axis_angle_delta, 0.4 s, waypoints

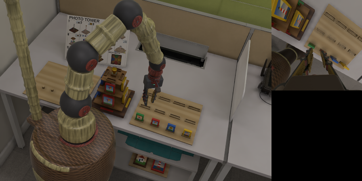R 483 -112 182, -1 1 -100, 76 -64 -2, 30. Base. Camera -556 -586 1454, 60 33 -73, 56 -82 9

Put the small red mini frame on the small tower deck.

position: 0.0 -4.0 -3.1; rotation: 0.00 -0.02 1.00 33.4
